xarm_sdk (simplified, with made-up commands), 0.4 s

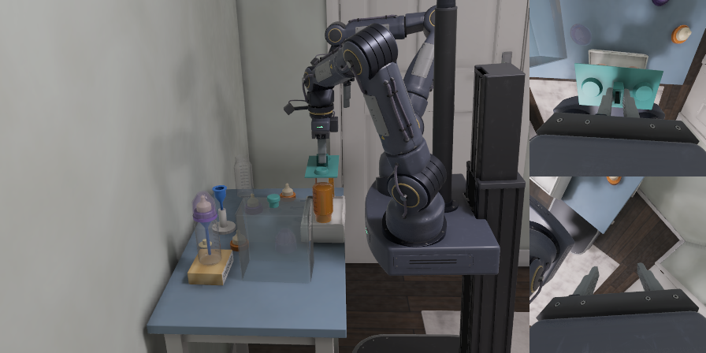R 278 -380 1080, 0 0 -100, 71 -71 0, 70. L 318 -18 1021, 0 -1 -100, -2 -100 1, 17. Base. Camera 249 1444 1571, 15 -91 -38, -99 -13 -7
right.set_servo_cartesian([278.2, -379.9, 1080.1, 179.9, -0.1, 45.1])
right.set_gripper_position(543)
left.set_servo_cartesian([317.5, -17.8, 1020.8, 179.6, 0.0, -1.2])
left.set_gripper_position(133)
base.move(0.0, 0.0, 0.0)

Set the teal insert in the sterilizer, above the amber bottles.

right.set_servo_cartesian([278.2, -379.8, 1080.1, 179.8, 0.0, 45.1])
left.set_servo_cartesian([316.8, -18.0, 1017.3, 179.6, 0.1, -1.2])
left.set_gripper_position(0)
base.move(-0.2, 0.1, 0.0)
